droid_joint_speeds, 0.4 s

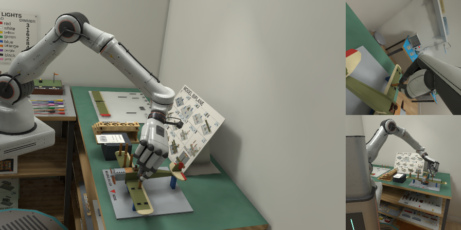R joints 59 34 90 -78 80 60, 204 -601 120, -42 13 -90, -51 -85 12, 0, tips 22 56 176, 24 76 178, 9 64 89, -15 61 79, -31 60 72. Torso joints 485. Base. Camera -599 -1291 793, 74 56 -38, 64 -75 16

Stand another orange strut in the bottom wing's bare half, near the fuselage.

[0.00, 0.01, 0.00, 0.00, -0.01, 0.01, 1.00, 0.000, 0.000, 0.000, 0.000, 0.000, 0.000, 0.000, 0.000, 0.000, 0.000, 0.000, 0.000, 0.000, 0.000, 0.000, 0.000, 0.000, 0.000, 0.000]
